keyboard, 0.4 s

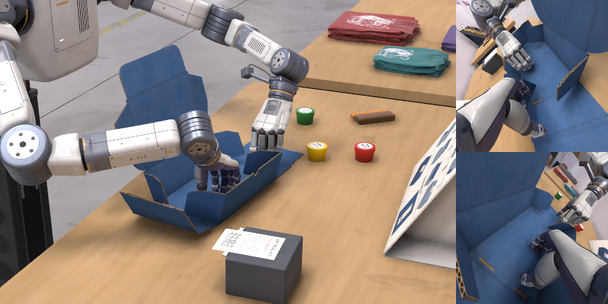R -37 754 1443, 1 100 0, 36 -1 93, 58, tips 16 10 124, 21 82 125, 4 83 125, -13 84 122, -28 85 109. L 83 730 1611, -1 100 1, 44 0 90, 52, tips 15 1 125, 15 -88 123, 6 -44 75, -10 -40 66, -21 -39 60. Base. Camera 1571, 0 41 91, 100 0 0

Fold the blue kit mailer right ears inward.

R> x3 L> d9 r7 w33 q2 x21 thumb 1 -13 -12 index 0 6 -6
